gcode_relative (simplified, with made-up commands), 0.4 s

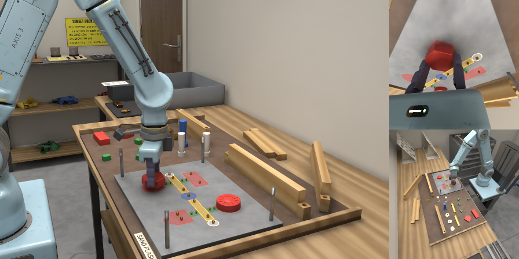R 428 -31 54, 0 0 -100, 50 87 0, 48. Base. Camera 162 -840 445, 39 86 -32, 91 -41 1

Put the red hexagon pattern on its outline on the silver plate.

G91 G1 X0.0 Y-0.4 Z-4.8 A0.0 B0.0 C0.0 S39.7
